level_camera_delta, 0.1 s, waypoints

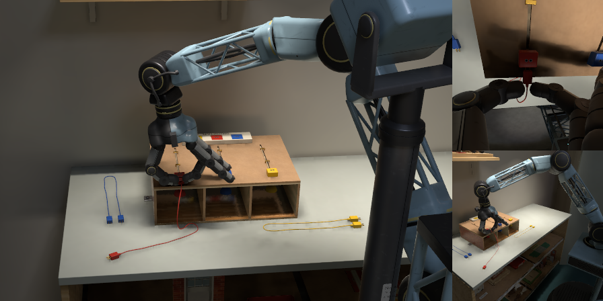R -86 859 1514, 15 99 -3, 98 -14 13, 7, tips 0 -16 158, 30 114 166, 0 13 160, -30 114 166. Base. Camera 985, 1 45 89, 100 -2 0

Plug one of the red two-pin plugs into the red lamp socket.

R499496503501500504493t500502499i500502499m500497498r500502499 B501500500
